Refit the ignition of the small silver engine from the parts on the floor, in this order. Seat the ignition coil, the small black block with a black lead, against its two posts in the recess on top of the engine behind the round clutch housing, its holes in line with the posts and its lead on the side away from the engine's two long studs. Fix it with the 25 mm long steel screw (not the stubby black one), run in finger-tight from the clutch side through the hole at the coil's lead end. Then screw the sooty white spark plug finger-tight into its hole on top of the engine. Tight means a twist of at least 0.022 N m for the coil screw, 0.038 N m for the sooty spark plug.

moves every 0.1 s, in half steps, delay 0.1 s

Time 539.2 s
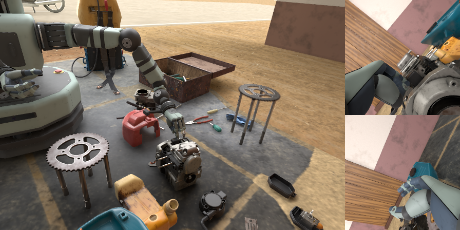C530 R412556383596471500511535407034t513516605i519563605m506562605r491534555e322586373 L511625421527582449462558572000t518463568i515459605m505463562r492466556e458547477

L508484504
L514488507
L514496507
L508500504
hold
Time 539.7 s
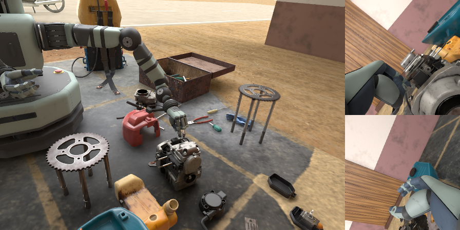C530 R412556383596471500511535407034t513516605i519563605m506562605r491534555e322586373 L514623422527582449462557572000t518463568i514460605m505463562r492466556e458547478

hold
hold
L496500500
L494502498
L494506498
L496510498
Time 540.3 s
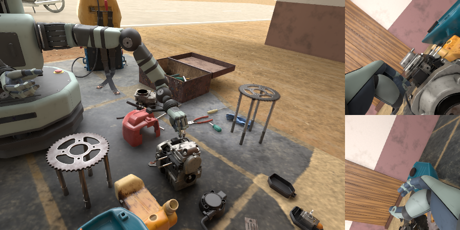C530 R412556383596471500511535407034t513516605i519563605m506562605r491534555e322586373 L513624422527582449462557572000t518463568i514460605m505463562r492466556e458547478

L496508498
L492506498
L490506495
L490506495e500502500
L490504493e500500502
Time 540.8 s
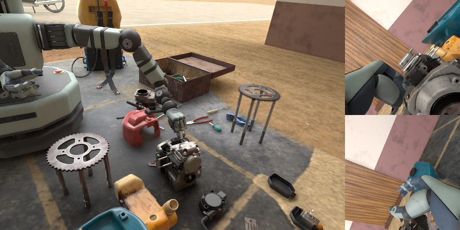C530 R412556383596471500511535407034t513516605i519563605m506562605r491534555e322586373 L512625421527581449462558572000t518463568i514458605m505463562r492466556e458548478

L492504496i500502499
L496498498
L500492500i500502499
L504488502i501504499
L508486504
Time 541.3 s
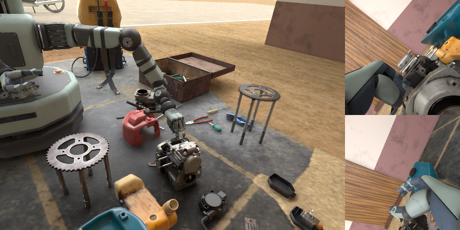C530 R412556383596471500511535407034t513516605i519563605m506562605r491534555e322586373 L511625421527582449462557572000t518463568i515460604m505463562r492466556e458547478

L512490509i500501500
L514496509i500499500
hold
L502498502
hold
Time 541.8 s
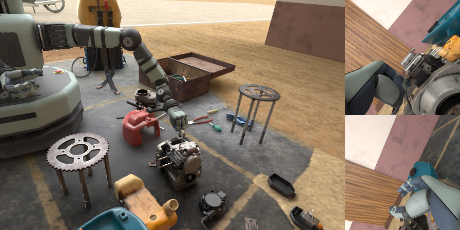C530 R412556383596471500511535407034t513516605i519563605m506562605r491534555e322586373 L514623422527582449462557572000t517463567i515462604m505463562r492466556e458547479

hold
L496498498
L494502496
L496506496
L498510498
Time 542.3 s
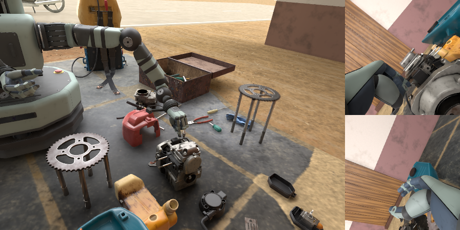C530 R412556383596471500511535407034t513516605i519563605m506562605r491534555e322586373 L513624422527582449462557572000t517463568i515462604m505463562r492466556e458548478

L496508500
L494506500i499496501
L494506498
Li499495502
L494506496i499497501
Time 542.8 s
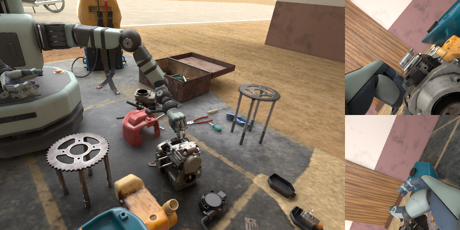C530 R412556383596471500511535407034t513516605i519563605m506562605r491534555e322586373 L513625422527582449462558572000t517463567i515462604m505463562r492466556e458548478

L494504496
L496500496i499497501
L498494498
L500490500
L502488500
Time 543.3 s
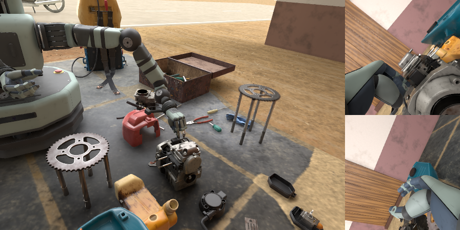C530 R412556383596471500511535407034t513516605i519563605m506562605r491534555e322586373 L512624421527582449462557572000t518463568i514459605m505463562r492466556e458547478

L506490504i500501500
L510496507
L508498506
hold
L500496500
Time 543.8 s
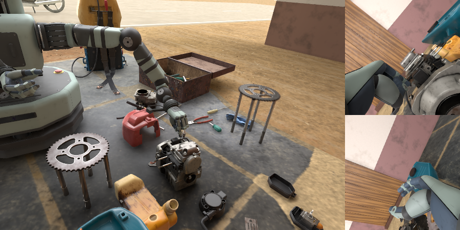C530 R412556383596471500511535407034t513516605i519563605m506562605r491534555e322586373 L514623422527582449462557572000t518463568i514460605m505463562r492466556e458547479

hold
hold
L496500498
L494504496
L494510498
L496514500
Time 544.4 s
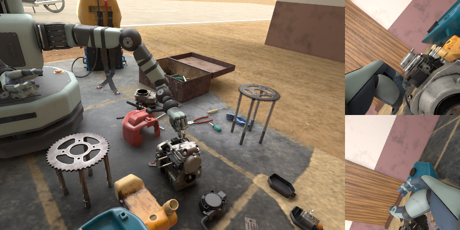C530 R412556383596471500511535407034t513516605i519563605m506562605r491534555e322586373 L513625421527582449462557572000t518463568i514460605m505463562r492466556e458548478

L496512498
L494512498
L492512496
L490512495
L490512495
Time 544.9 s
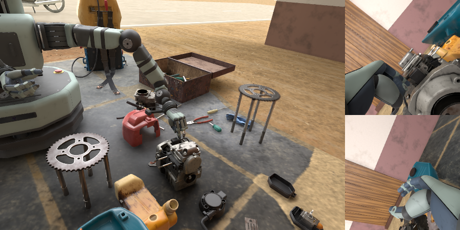C530 R412556383596471500511535407034t513516605i519563605m506562605r491534555e322586373 L512625421528581449462558572000t518463568i514459605m505463562r492466556e458549478

hold
Li500502499
hold
hold
L492512496i500501500
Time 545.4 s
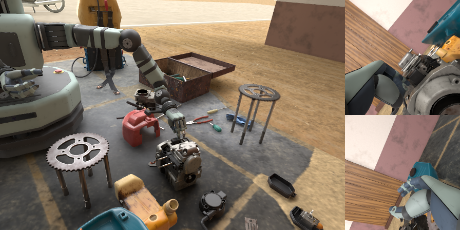C530 R412556383596471500511535407034t513516605i519563605m506562605r491534555e322586373 L512625421528581449462558572000t518463568i514458605m505463562r492466556e458549478

L490510493i500499500
L492502494i500501500
L496494496i501504499
L502488502i500502499
L506484504
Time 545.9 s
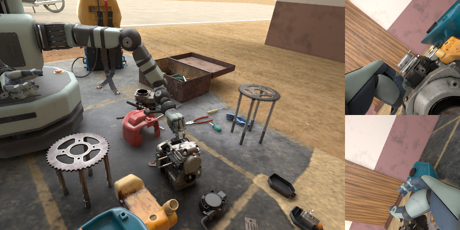C530 R412556383596471500511535407034t513516605i519563605m506562605r491534555e322586373 L511624420527582449462557572000t518463568i515462604m505463562r492466556e458547478

L512488507
R498498500 L514496509
L510500507i500498501
hold
hold
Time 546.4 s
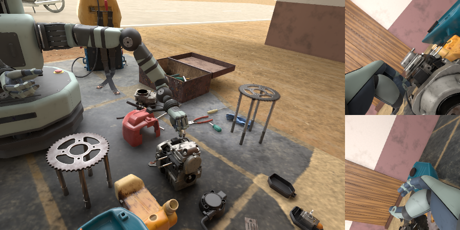C530 R412556383596471500511535407034t513516605i519563605m506562605r491534555e322586373 L514623422527582449462557572000t518463568i515460604m505463562r492466556e458547479

L498496500
hold
R498500502 L500496500500498500500
L500490506500494502500
R500498502 L497482512502488504500
L497474520502482506500
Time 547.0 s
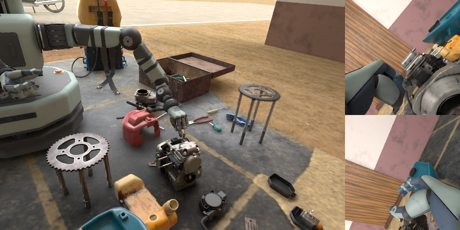C530 R412556383596471500511535407034t513516605i519563605m506562605r491534555e322586373 L514622423528582450459557571000t518463568i515460605m505463562r492466556e458543480

L495470524502478508500
L495474522502480508500
L497480514502488506500
L500490508502494504500
hold
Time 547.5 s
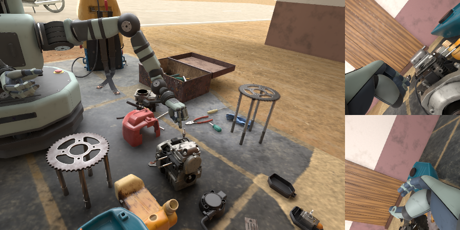C530 R412556383596471500511535407034t513516605i519563605m506562605r491534555e322586373 L513616428529585456444553564000t518463568i515460605m505463562r492466556e456533482

hold
hold
Lt500500507i499493502
Lt498507525i497477504
Lt497528535i498461501
Lt496543528i499460497
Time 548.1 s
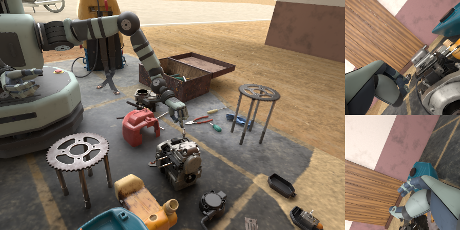C530 R412556383596471500511535407034t513516605i519563605m506562605r491534555e322586373 L513616428529585457444552564005t516469591i513440608m505463562r492466556e456533482

Lt497539514i500471496
Lt498526501
hold
hold
hold
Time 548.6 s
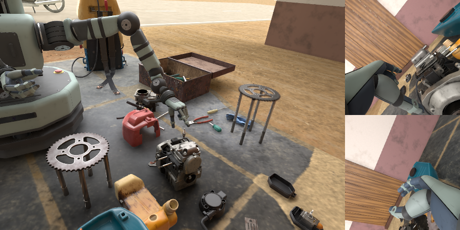C530 R412556383596471500511535407034t513516605i519563605m506562605r491534555e322586373 L513616428529585457444552564059t513510603i513413604m505463562r492466556e456533482

L500500506500494502500t500493501i500503501
L499502512502486504500t500489501i500507501
L501504520502480508500t500487501i500510501
L500508526501474510500t500488500i500510500
L502512530503468512500t500489500i500507499
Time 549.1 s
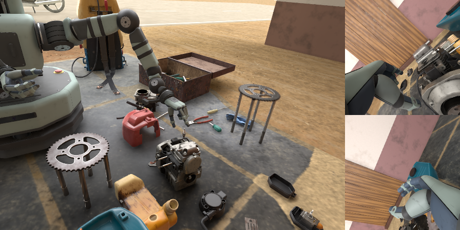C530 R412556383596471500511535407034t513516605i519563605m506562605r491534555e322586373 L514618432530587462432548556041t513497604i513424606m505463562r492466556e455530482

L504510530503466514500t500489500i500506499
L502510530503466514500t500493500i500508500e495484510
L502510530503468514500t500496500i500510500
L502510530503468514500t500498500i500505500
L502510532505468512500t500498500i500505500
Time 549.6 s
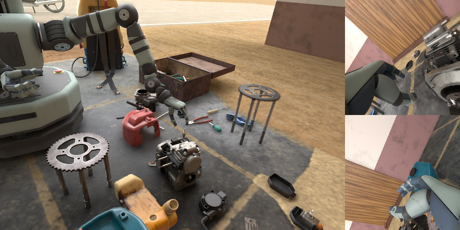C530 R412556383596471500511535407034t513516605i519563605m506562605r491534555e322586373 L515622441528592474412535532025t512487604i513435606m505463562r492466556e454525484

L504508530505468512500t500497500i500503500
L504510530503466514500t500498500i500504500
L504512532503466514500t501489498i501512497m500500498r500500498
L502510532503466512500t500498500i500501500m500500501r500500499
L502510530503468512500m500500501r500500501
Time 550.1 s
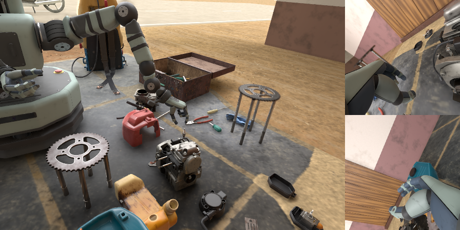C530 R412556383596471500511535407034t513516605i519563605m506562605r491534555e322586373 L516626450522596485403523504013t513479604i513444604m505464561r492466555e454525484

L504510532503468514500m500500501r500500501
L504510532505468514500
L504510532505466512500t500501500
L504512532503466512500
L504516532503468514500
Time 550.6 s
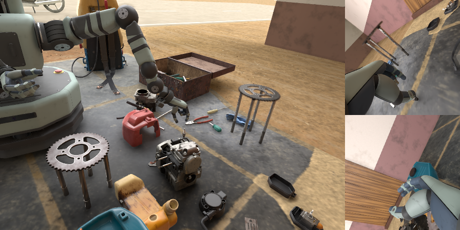C530 R412556383596471500511535407034t513516605i519563605m506562605r491534555e322586373 L517629459513599494404511474019t513482604i513439606m505464562r492466556e455528481

L506522530503468514500
L510528531503470512500
L512536529501476510500
L515540525502482508500
L513540521502484506500
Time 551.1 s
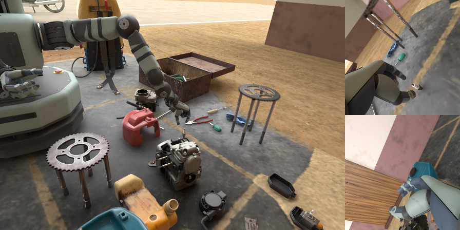C530 R412556383596471500511535407034t513516605i519563605m506562605r491534555e322586373 L520639467502600499413501451019t513483604i513439606m505464562r492466556e457538475

L511532517502488504500
L505516510502494502500
L502502502500498500500
hold
hold
hold
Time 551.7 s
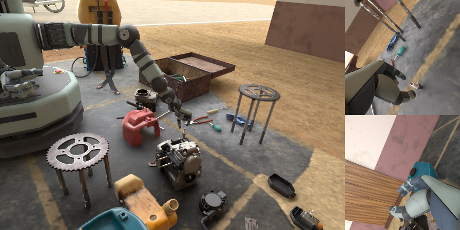C530 R412556383596471500511535407034t513516605i519563605m506562605r491534555e322586373 L521643469500600500416500446019t513483604i513439606m505464562r492466556e457543472

hold
hold
L502496500
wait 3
L504510508t500497500i500504500
L507520514t500496500i500505499
L505524512t501487498i501513497m500500498r500500498
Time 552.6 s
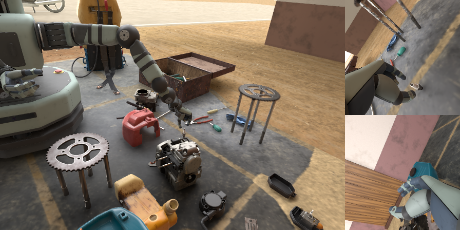C530 R412556383596471500511535407034t513516605i519563605m506562605r491534555e322586373 L522645470500600500416500446017t513481604i513440606m505464562r492466556e457546472

L504522504t500499500i500501500m500499500r499500500
L502522500t500495499i500505499m500500499r500500499
L500520500t499504501i499495501m500500501r500500501
L498510500
L498502500
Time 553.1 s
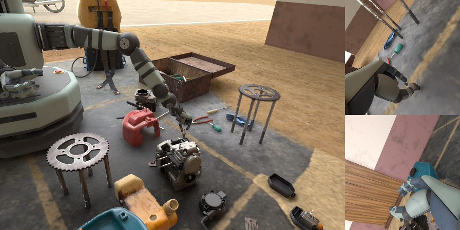C530 R412556383596471500511535407034t513516605i519563605m506562605r491534555e322586373 L523652471500600500416500446009t513476604i513446605m505463562r492466555e457551471

hold
Lt500501500
L500496500t500498500i500500501
L502494498t500494500i500504500
L502494496t500495500
Lt500495500i500506500
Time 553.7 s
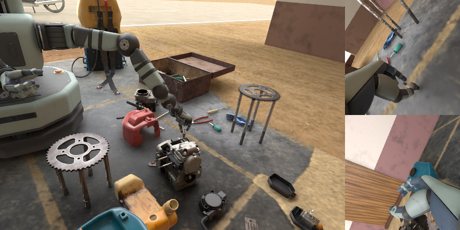C530 R412556383596471500511535407034t513516605i519563605m506562605r491534555e322586373 L523651471500600500416500446008t512474604i513446605m505463562r492466555e457551470

Lt500496500i500505500
Lt500496500i500505500
Lt500496500i501506500
Lt500496500i501505500
Lt501497499i501504499
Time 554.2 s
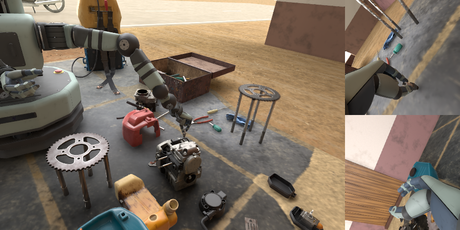C530 R412556383596471500511535407034t513516605i519563605m506562605r491534555e322586373 L523651471500600500416500446001t512471605i513451606m505463562r492466555e457551470

Lt501491497i501508497m500500498r500500498
Lt502486494i502513494m500500497
Lr500500497
Lt501485495i502514494m500500497
L500496500t501486495r500500498
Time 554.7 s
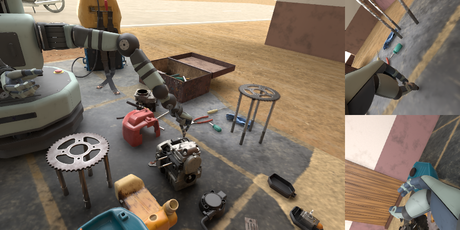C530 R412556383596471500511535407034t513516605i519563605m506562605r491534555e322586373 L523651471500600500416500446000t513469604i513452605m505463560r492466553e457551470

L500488500m500500497r500500498
L498480500r500500498
L498470502
L500466502m500500498r500500498
L500476502
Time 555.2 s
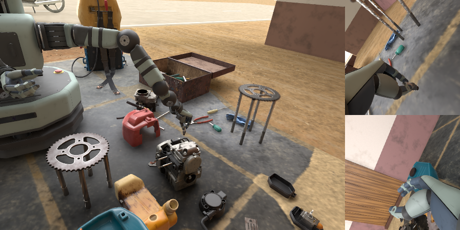C530 R412556383596471500511535407034t513516605i519563605m506562605r491534555e322586373 L523646471500600500416500446000t513469604i513452605m505463556r492466550e457546472

hold
Lm500500498r500499498
hold
L500494498
L500478494
L499458490m500499499r500499499
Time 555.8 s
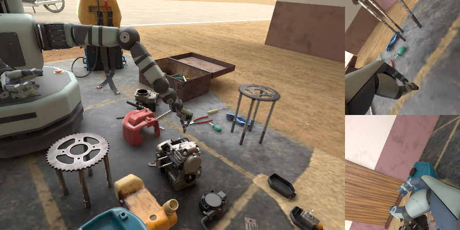C530 R412556383596471500511535407034t513516605i519563605m506562605r491534555e322586373 L523643470500600500416500446000t513469604i513452605m506463554r492465547e457544473

L499434486
L499414482
L497404476
L498404470
L497418452
